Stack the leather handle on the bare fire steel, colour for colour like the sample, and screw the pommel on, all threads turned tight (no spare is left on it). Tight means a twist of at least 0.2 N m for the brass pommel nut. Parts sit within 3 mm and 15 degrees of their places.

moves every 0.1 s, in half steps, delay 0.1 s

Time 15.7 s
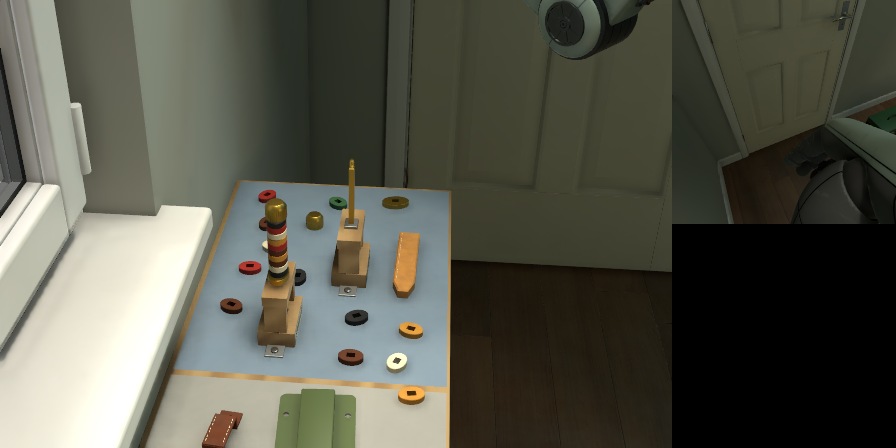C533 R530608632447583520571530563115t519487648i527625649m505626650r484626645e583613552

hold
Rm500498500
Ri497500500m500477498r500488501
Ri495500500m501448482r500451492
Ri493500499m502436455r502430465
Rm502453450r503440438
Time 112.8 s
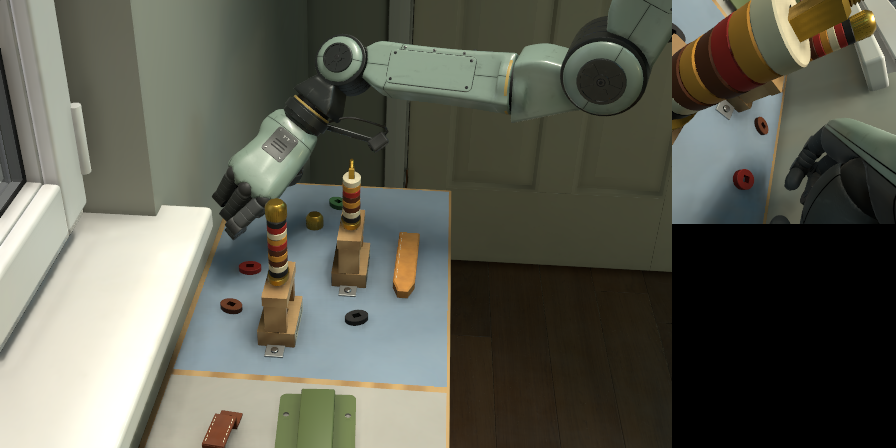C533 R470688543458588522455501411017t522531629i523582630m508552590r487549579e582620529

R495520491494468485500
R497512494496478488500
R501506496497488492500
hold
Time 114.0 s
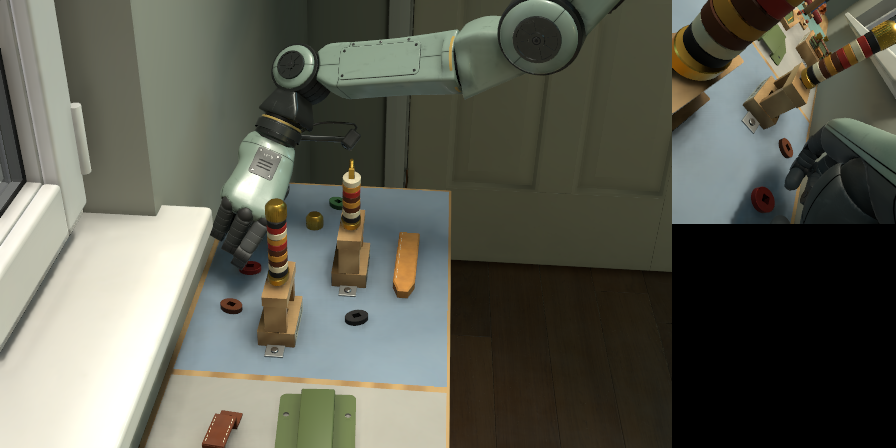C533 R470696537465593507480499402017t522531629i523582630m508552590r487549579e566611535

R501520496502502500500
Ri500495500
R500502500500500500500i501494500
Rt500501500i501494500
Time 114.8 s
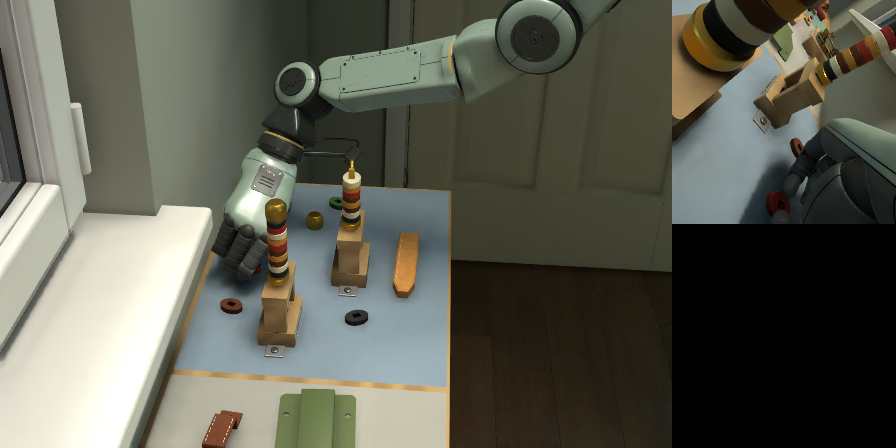C533 R470701536465594507479500402008t522536629i524573631m508552590r487549579e565610535

Rt501504499i501496499r500500496
R500498500t501504498i501495498m500500496
R500490502501508506500t500505498i501494498m500500496r500500497
R501478506504516512500t500506498i501493497m500500496r500500497
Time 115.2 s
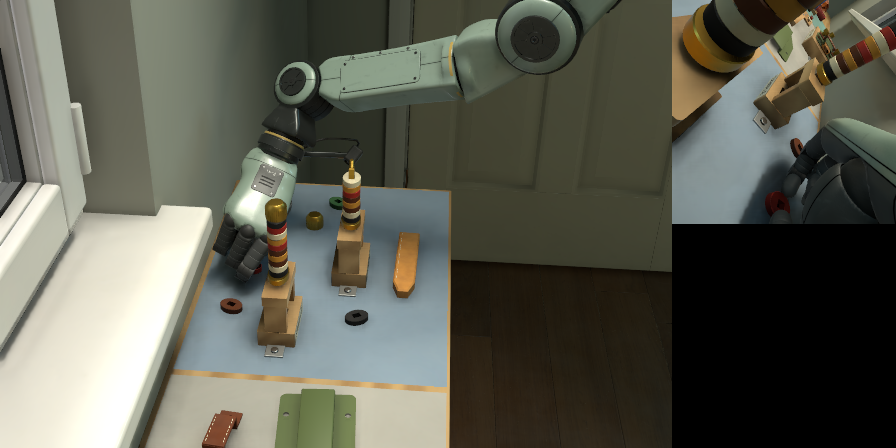C533 R470700536465593508478500402007t523536629i524573631m508552585r487549575e565610535

R505468509506522515500t500507498m500500496r500500497
R506462511507526519500t500508497i501492496m500500496r500501497
R508460513507526519500m500500496r500501497
R506452517509530521500t501510496i502491496m500501497r500501497
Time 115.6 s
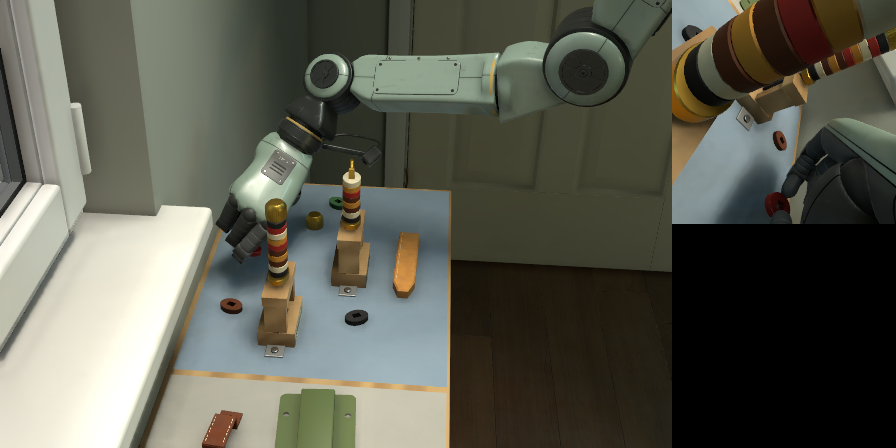C533 R471693539456588518462500408007t522536629i524572631m508553579r487549572e579618530

R507446519513536522500m500501498r500501497
R511442521515538520500m500501498
R517438522515540520500
R519436522515542518500r500501499
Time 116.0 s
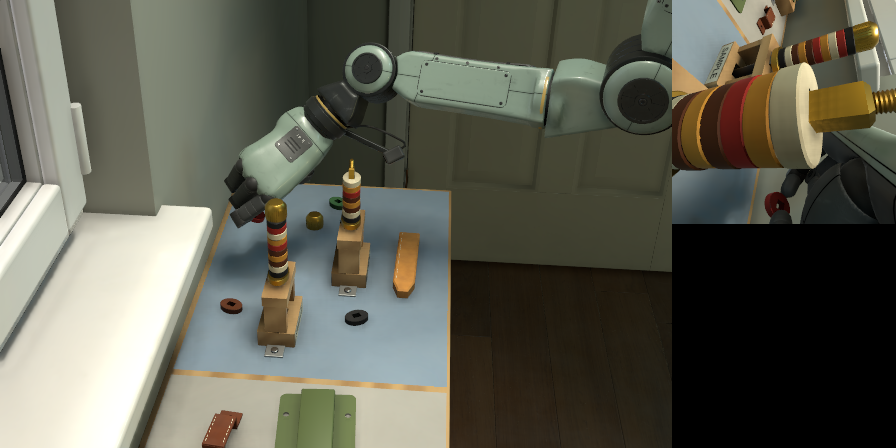C533 R473680544451578539439501421008t522536629i524572631m508554576r487550568e595624522

R523442519514540514500
R527450517511538509500
R530454514509538507500
R536456511505540503500
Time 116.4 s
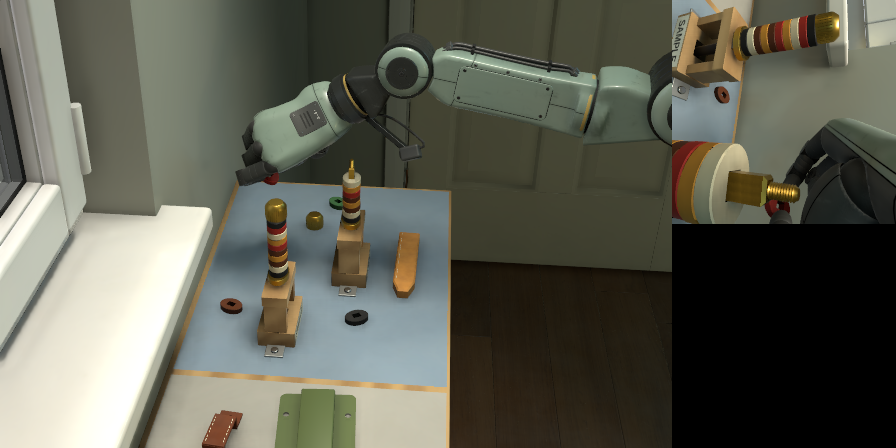C533 R479667549460570559418500443008t522536629i524572631m508554576r487551568e607626517

R548462510500542500500
R555464507495544497500
R565466501487548496500
R574470496479552495500
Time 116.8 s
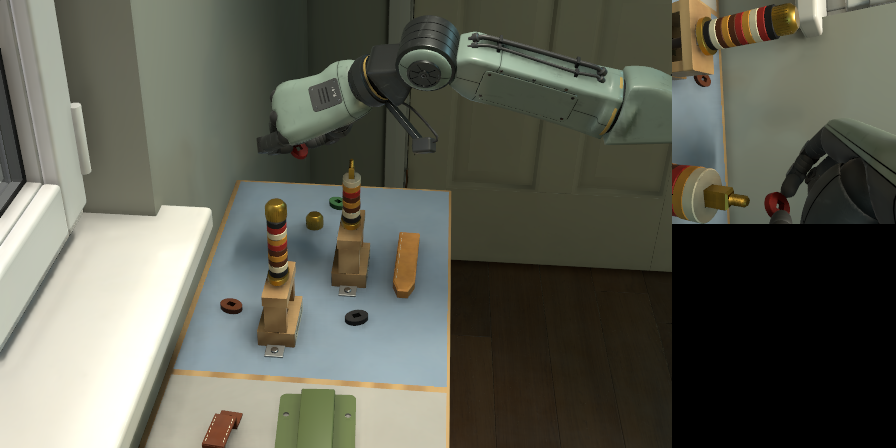C533 R490659551480572567404499472008t522536629i524572631m508554576r487551568e614627515

R573476488471552494500
R564478481463548497500
R550486479464540499500
R533494479468534500500
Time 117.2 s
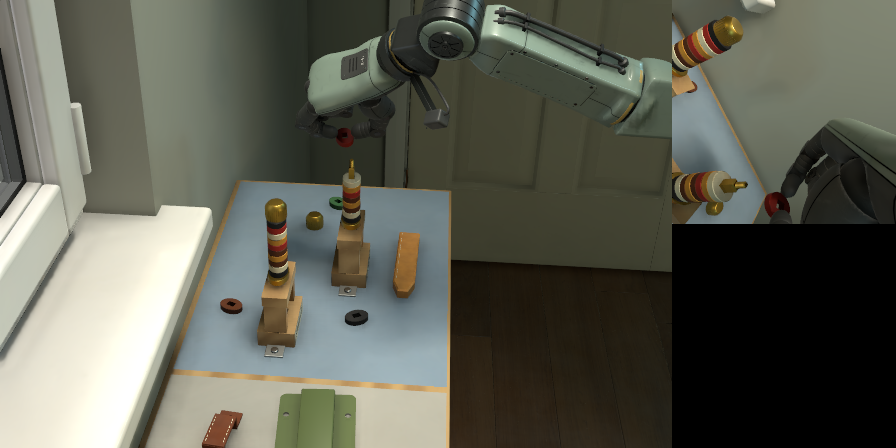C533 R506653547503586551400498508008t522536629i524572631m508554576r487551567e617627515

R516500484476524499500
R505502489484514500500t501508496i501492496
R501502496492508499500t501507497
Rt500505498i500495498
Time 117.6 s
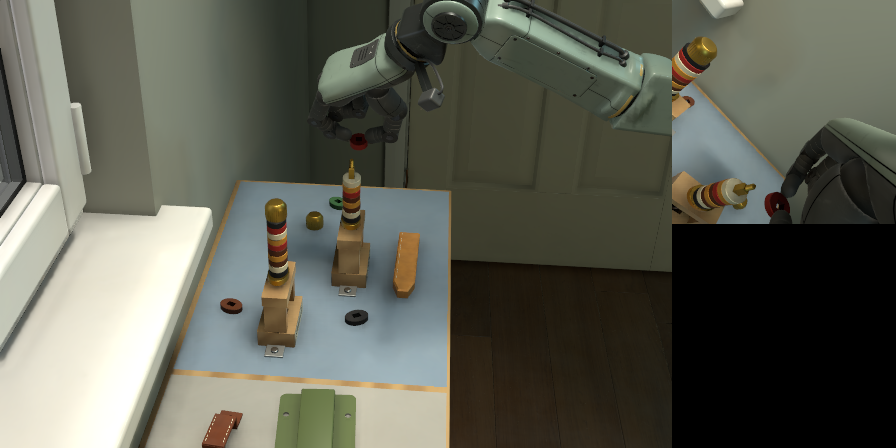C533 R510654544508593535403500524008t523536629i524572631m508554576r487551567e616627515

Rm500500501
Rr500500501
R500500498
R497500492
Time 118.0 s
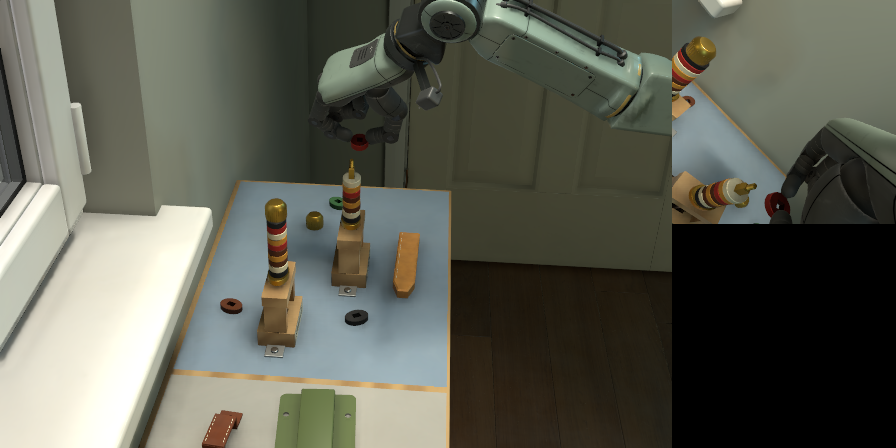C533 R510654544509593535403501525008t522536629i524572632m508554577r487551568e616627515

R494500485496498501500
R489500477492496501500
R489502475488496502500
R491504481490498499500
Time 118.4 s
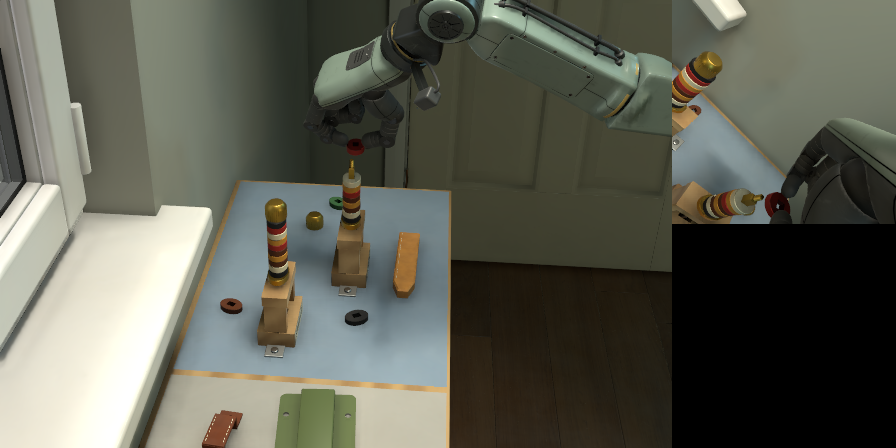C533 R508654540508595531403501523008t522536629i524572632m508554577r487551568e615627515

R496506488
R499508492498498500500
R499512496
R500514500
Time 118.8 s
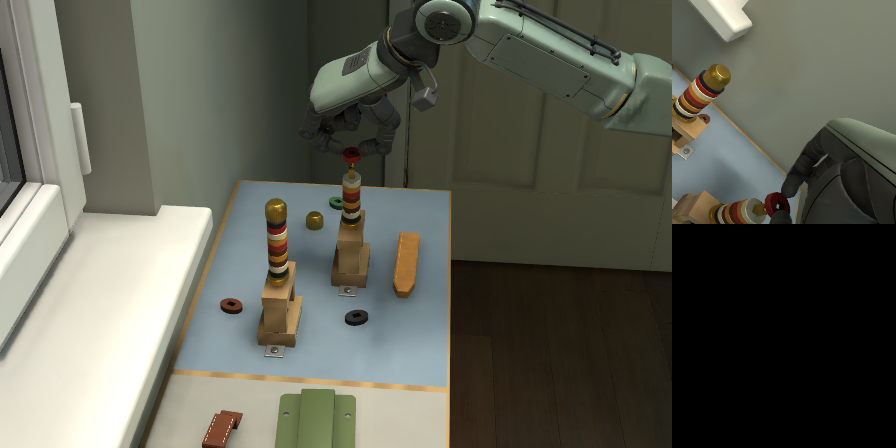C533 R507655537508596528402502522008t522536629i524572632m508554577r487551568e614627515

R500518502
R500522500
R500526500
R500520500
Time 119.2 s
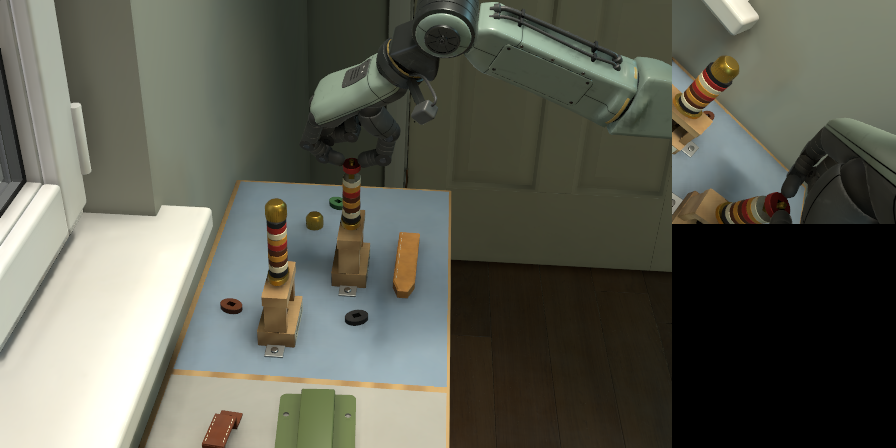C533 R507660537508596528402502522008t522536629i524572632m508554577r487551568e615627515

R500510500t501504498i501496498m500500501
Rt500501499i500498499
R500502500t500499500i500501500m500500499
Rm500500499
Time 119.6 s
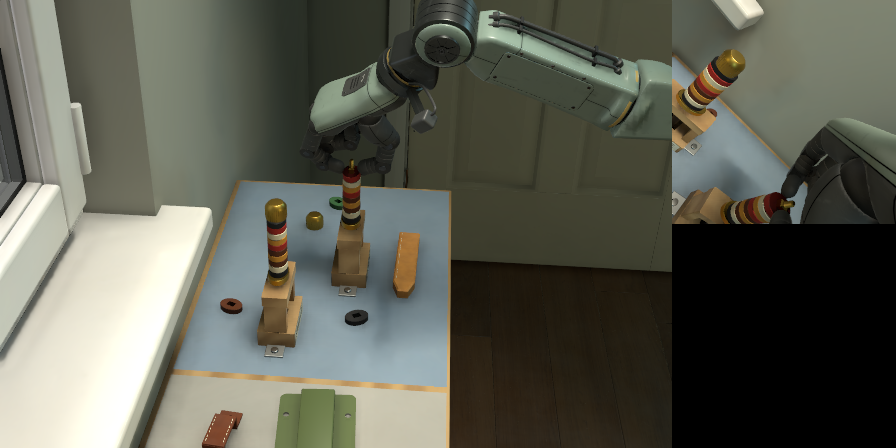C533 R507662537508596528402502522008t523536629i524572632m508554578r487551568e616627515

Rt500499500i500502500
Rt500498500i500504500m500499503r500499503
Rt500496499i499506499m500500507r500498506
Rt500498499m500500507r500497508
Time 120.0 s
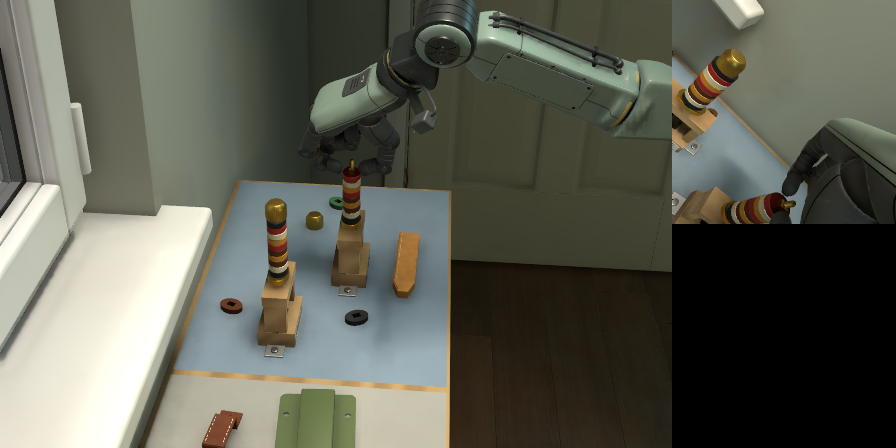C533 R507662537508596528402502522011t523534629i524575631m508553578r487551570e616627515

Rm500500507r500499506
Rt500501500m499499506r500499505
Rm499499505
hold
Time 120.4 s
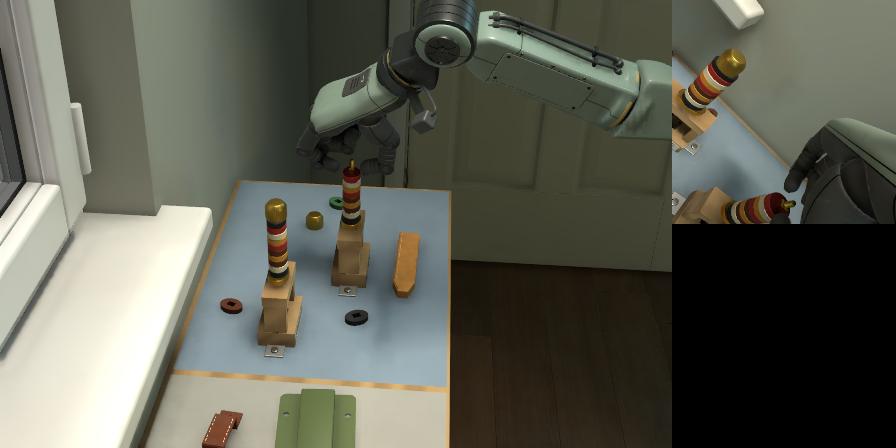C533 R507662537508596528402502522014t522533628i523579631m508552587r487548578e616627515

Rr500500501
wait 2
R498494486504506499500t500498500i500502500
R498494468508514499500
R497504452514524496500
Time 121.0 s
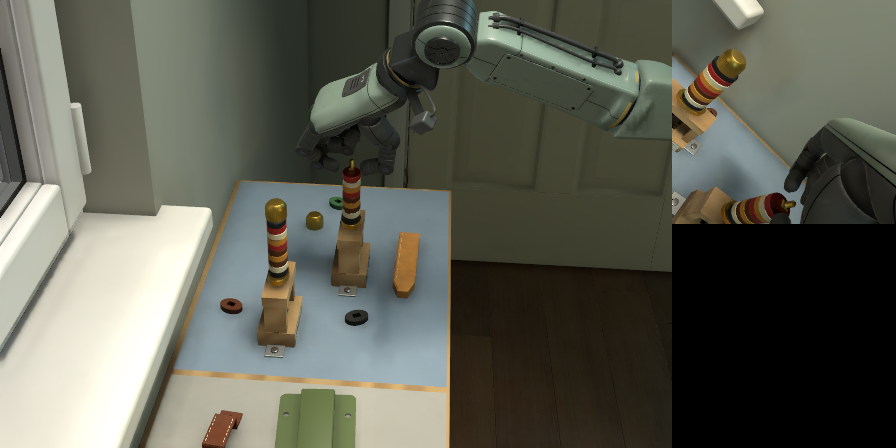C533 R507662536509595529403502523014t522533628i523580631m507552589r487548579e616627515

R498514442517534494500
R503530435515544492500
R509546432511550494500
R513560436504554499500
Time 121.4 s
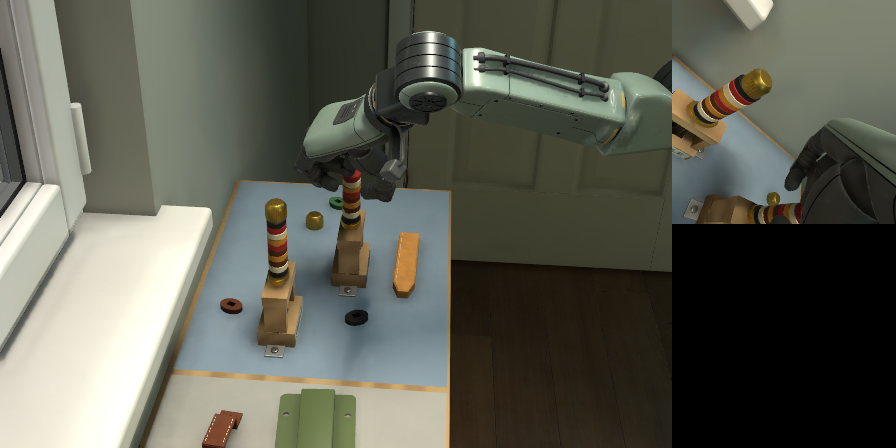C533 R508665524520591535412501547017t522531628i523581631m507552589r487548580e607626512

R517568445495554505500
R520570455486552514500
R521572461481548523500
R516564470481540525500
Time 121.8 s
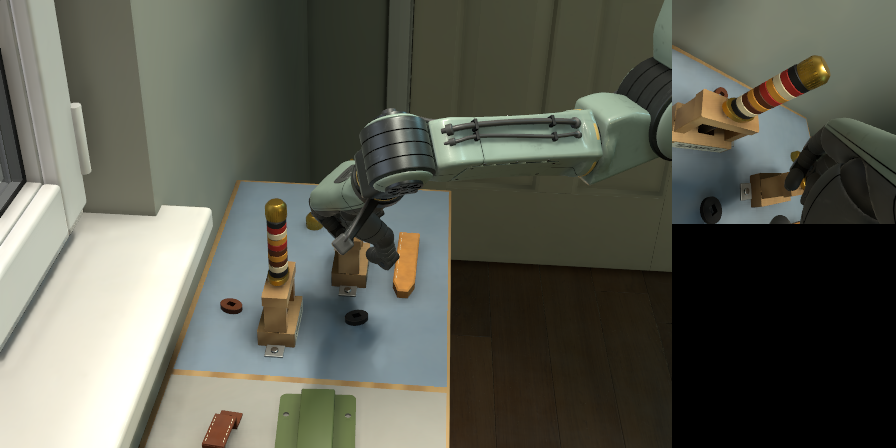C533 R512679511529593523438500578017t522531628i523581631m507552589r487548580e598625507

R511550478485530524500
R506536487489522520500
R501524496492514515500
R498514500495506509500
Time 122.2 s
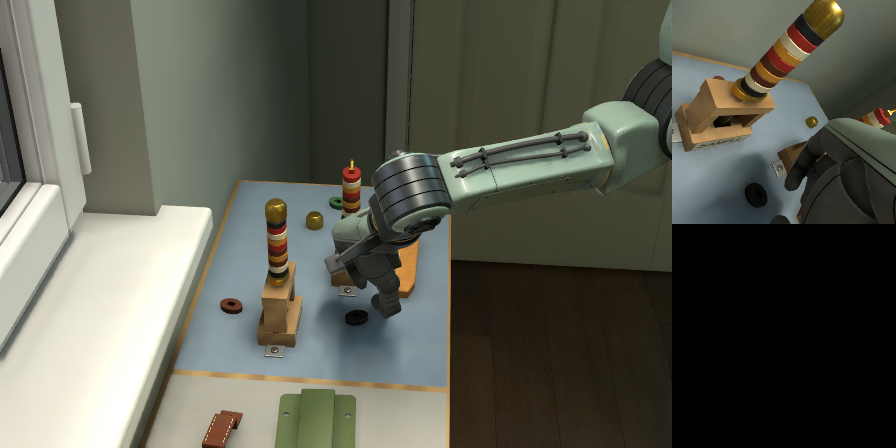C533 R514691505515599507459500591017t522531628i523581631m507552589r487548580e601625508

hold
hold
R491506505
R484514512
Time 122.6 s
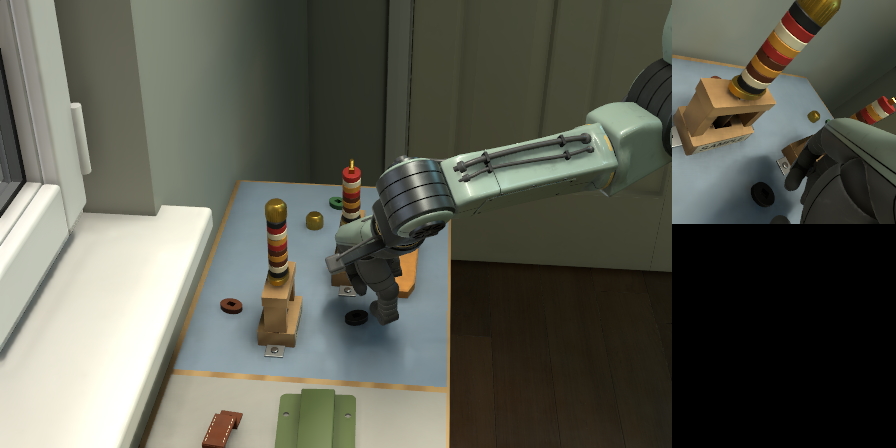C533 R514693505512599505461500592017t522531628i523581631m507552589r487548580e602626508

R482524515500502502500
R484532512t500502500i500498500
R491528507t500505500i501495500
R498520502
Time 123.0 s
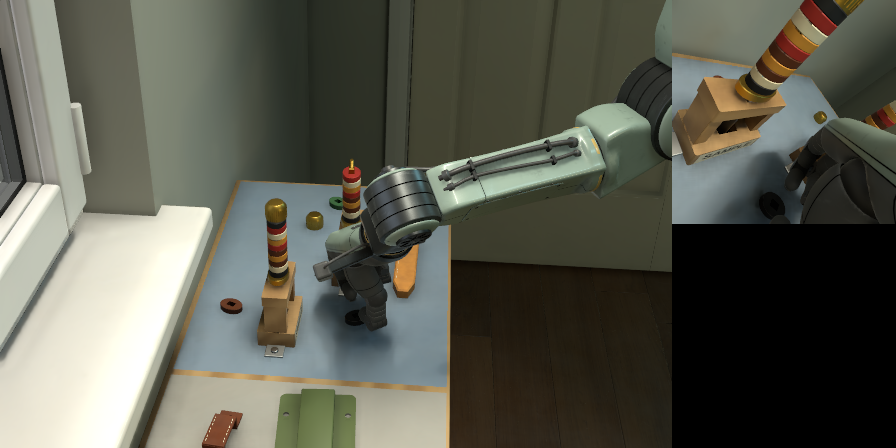C533 R510698508511599505462500593016t522531628i523581631m507552589r487548580e598625508

R500510500i501495500
Ri500495500
Rt500501500i500495500
Rt500502500i500495500
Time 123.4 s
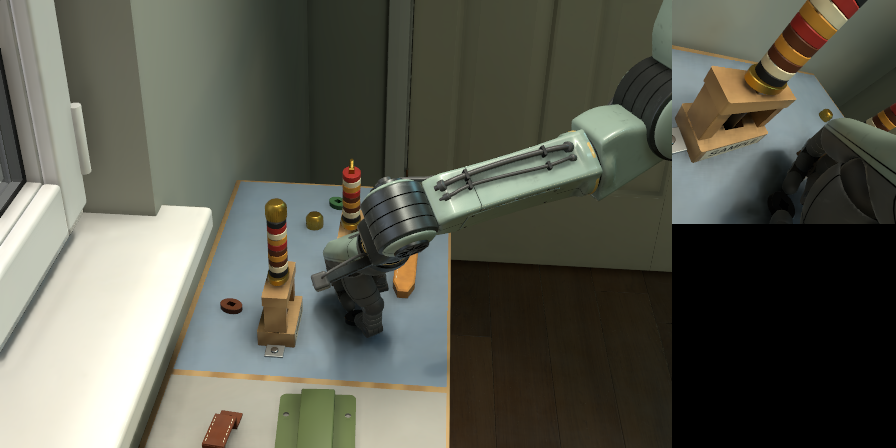C533 R510701508511599505462500593008t523536629i524575631m507552589r487548580e598625508

Rt500500499i500498499
Rt500502499i500497498m500500498r500500498
Rm501500497r500500497
Rt501505498i501496498m501500496r500500496
R500498500500498498500i501495498m500500496r500500496
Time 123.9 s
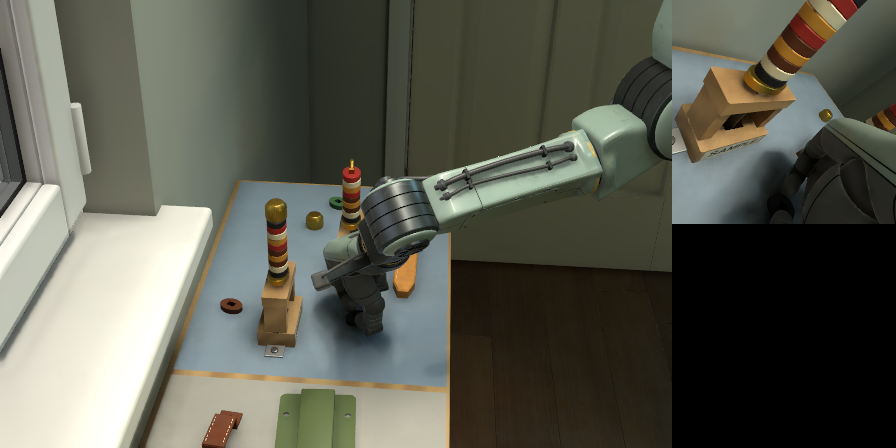C533 R510701508511599505462500593007t522536629i524573631m508552587r487548578e598625508

R500482500501496494500t500505498i501494498m500500496r500500497
R500462500505492489500t500506498m500500496r500501497
R502442500511482478500m500500496r500501497
R506428501516472470500t500505498m500500496r500501497
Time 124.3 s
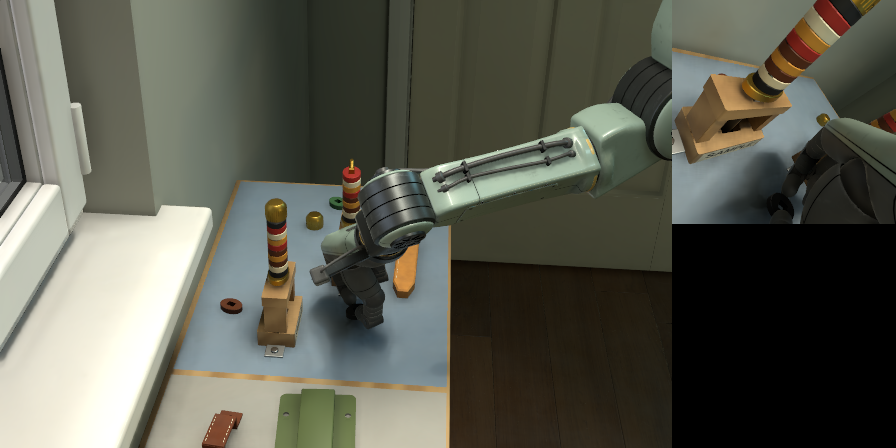C533 R510697508515599507459500591007t522536629i524573631m508552582r487549574e597625507

R508414513516462472500t500506497m500500497r500501497
R508404527515456478500t500507497i501493497m500501497r500501497
R507406539509456489500t501508496
R507414548502456498500i502492496m500501498r500501498
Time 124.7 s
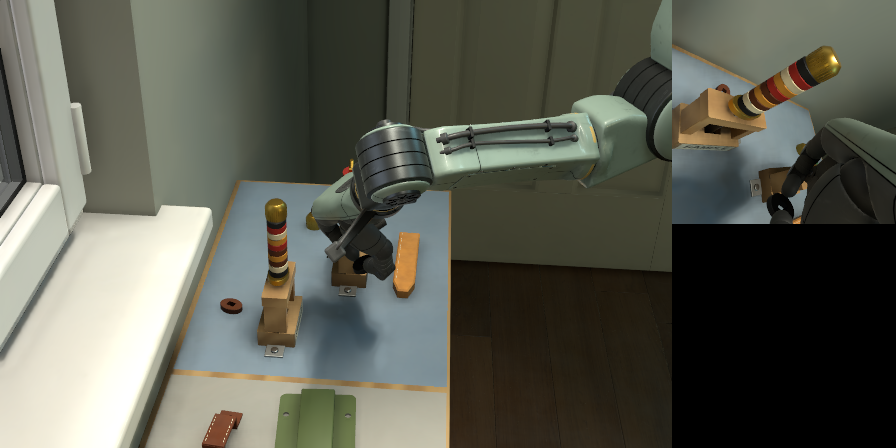C533 R512678512530592524436500577007t522536629i524573631m508553578r487550570e598625508

R504422556494454503500
R499424567489452508500r500501499
R497434569487454510500
R497456563487460508500
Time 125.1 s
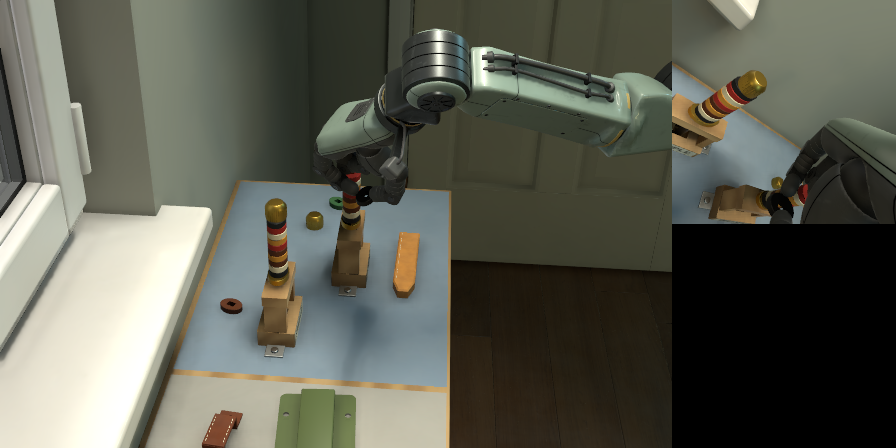C533 R512660524518594529413501550008t523536629i525573631m508554576r487551568e611627513

R494472559487466506500
R494482557487468506500
R491494554485468506500
R490506546482470504500
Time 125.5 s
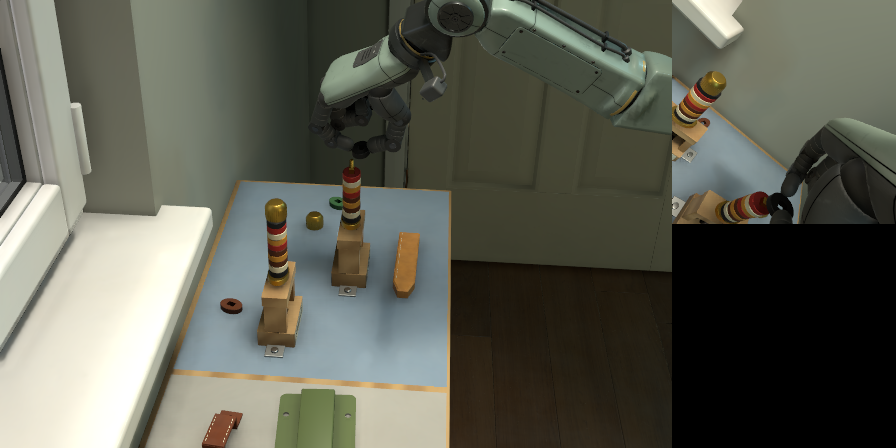C533 R510653537506597522403501523008t523536629i525573631m508554576r487551567e617627515

R494508529486478502500
R495506511490486501500
R498504500
Ri501492496
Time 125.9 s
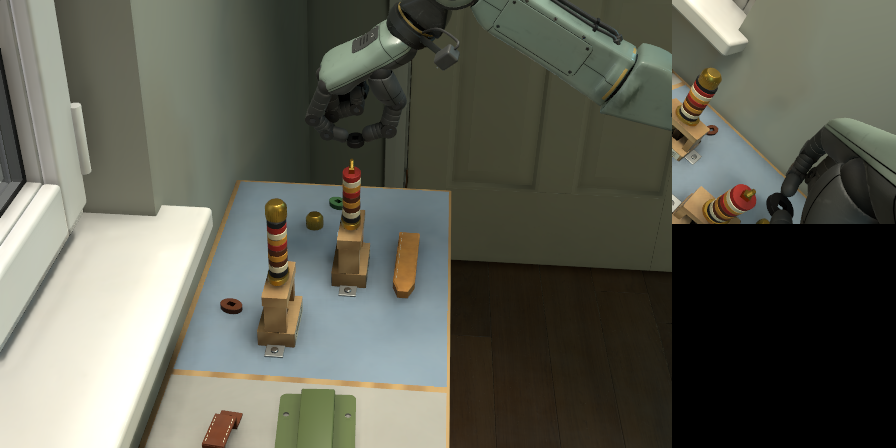C533 R508654543501599512400500506008t523536629i525573631m508554576r487551567e615627516

Rt500505498i500494497
Rt500503499i500496498
R499500496500500502500m500500501r500500501
R498500482
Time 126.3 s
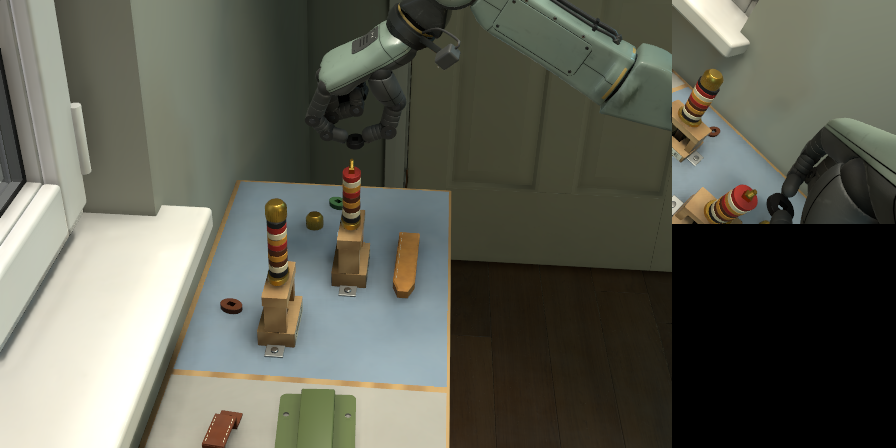C533 R508654543501599511400500506008t522536629i524573631m508554576r487551567e615627516

R496502470498500502500
R494506469499500504500
R495508476
R498512488
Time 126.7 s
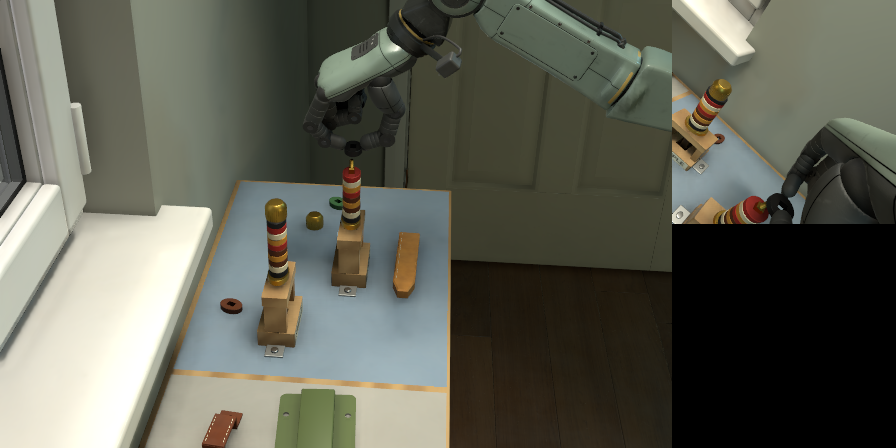C533 R507655538499599511400498505008t522536629i524573631m508554577r487552568e617627515

R500514498
R500516500
R502516500
R502516500
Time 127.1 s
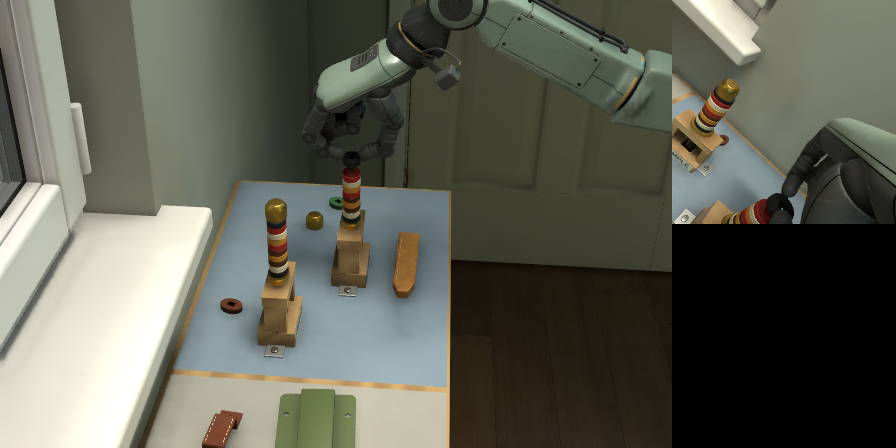C533 R507658537499599511400498505008t522536629i524573631m508554577r487552568e618627515

R500514500t500503499i500497499
R498510500t500501500i500499500
Rt500499500i500501500
hold
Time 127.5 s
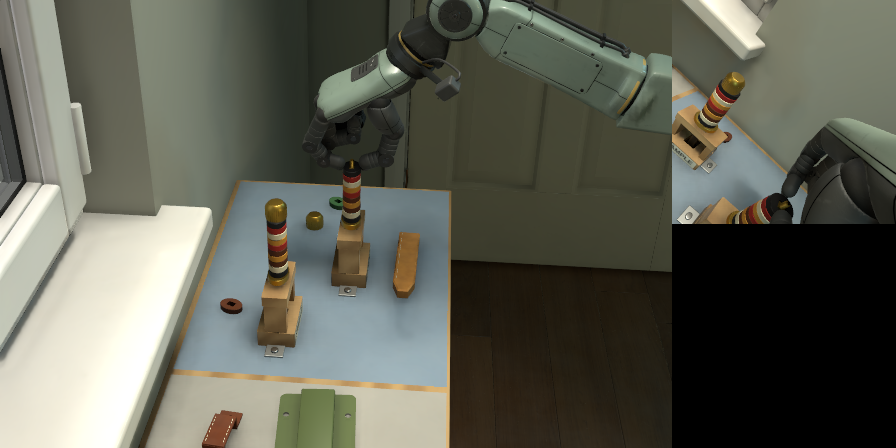C533 R507661537498599511400498505008t522536629i524573631m508554577r487552568e619627514

Rt500498500i500502500
Rt500497500i499505500m500499504r500499503
Rt500496500i499506500m500500507r500499506
Rt500498500m500499509r500499506
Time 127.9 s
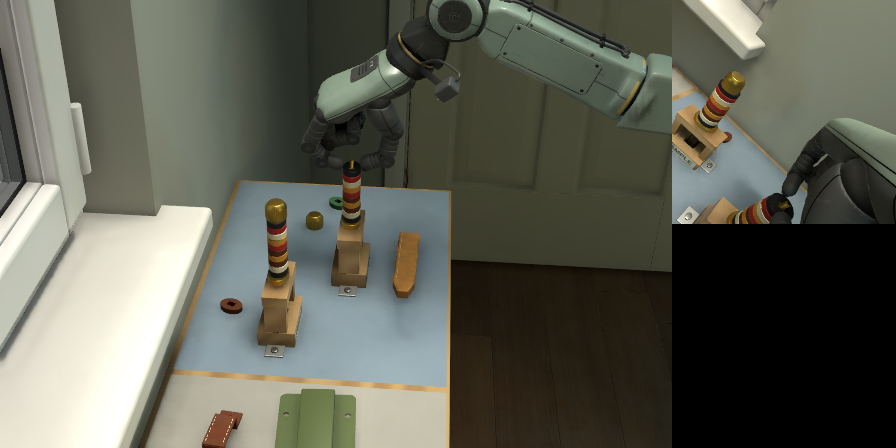C533 R507661537498599511400498505011t522534629i524575631m508553578r487551569e619627514

Rt500501500m500500507r500499506
Rt500501500m500500505r500498505
Ri500500499m500500503r500498504
hold
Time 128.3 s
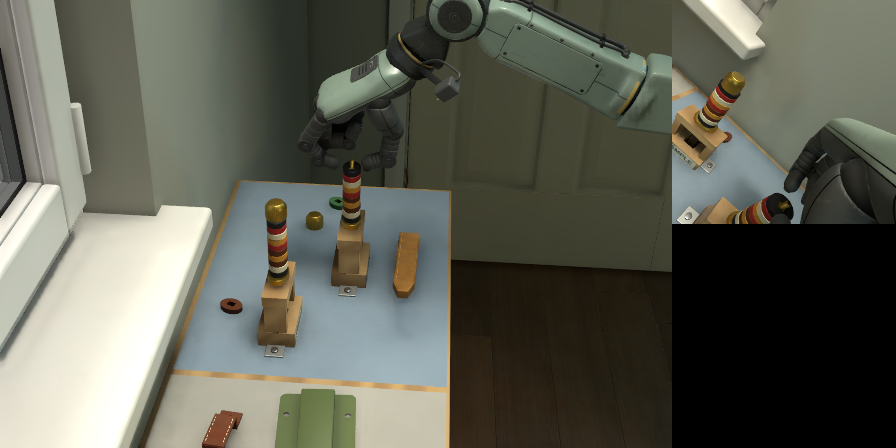C533 R507661537498599511400498505014t522533629i523580631m508553587r487549577e619627514

Rr500500501
Rm500500501
Rr500500501
R500498498498500500500
R499490490494498501500
R498482486486496500500
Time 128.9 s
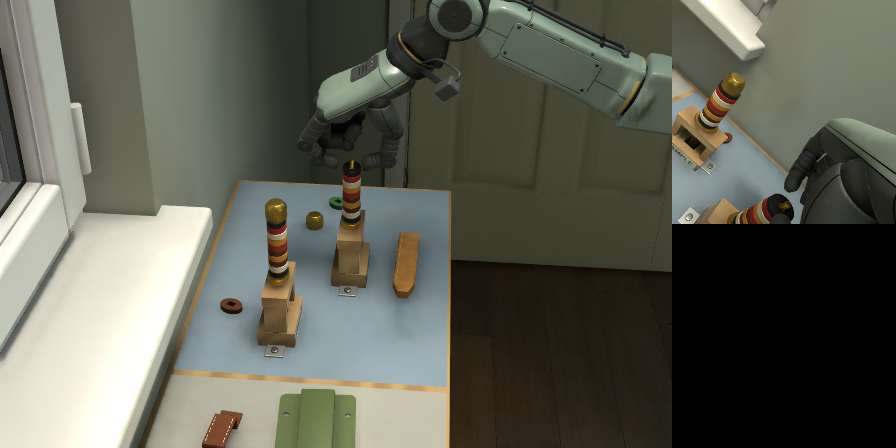C533 R507660536498600510400498505014t522533629i523579630m508552590r487548580e619627514

R494482497472492500500
R490488514459486498500
R489498534455484496500
R488506546455482496500
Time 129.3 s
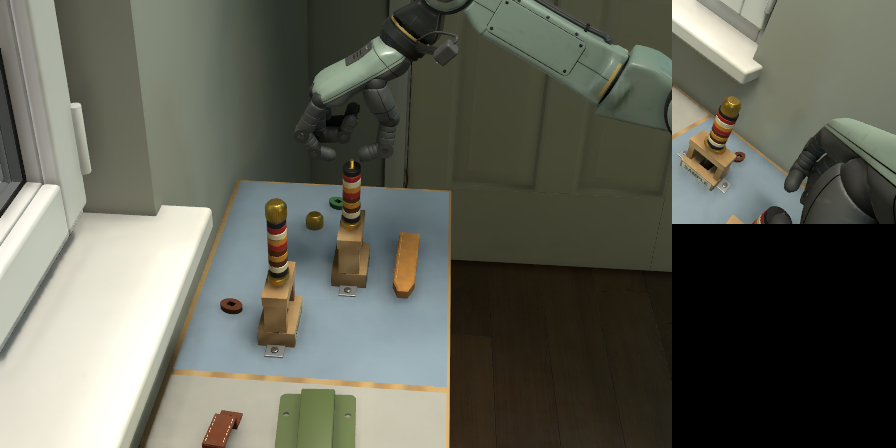C533 R505657535499599486400499497014t522533629i523579630m508552590r487548580e613627516

R488510548457480496500
R490510544461480493500
R491512538465478493500
R492512531467478494500
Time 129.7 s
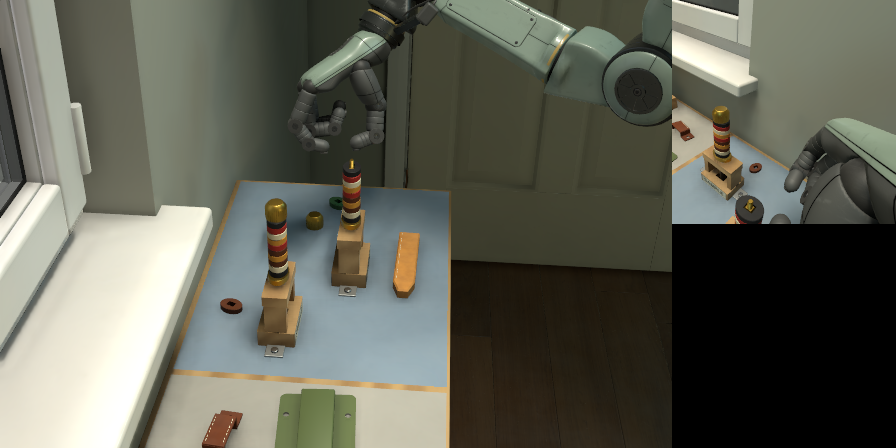C533 R503659544508590456402500482014t522533629i523579630m508552590r487548580e599624528

R493510525473482494500
R496506517481486493500
R499504508489492495500
R500502502496496499500
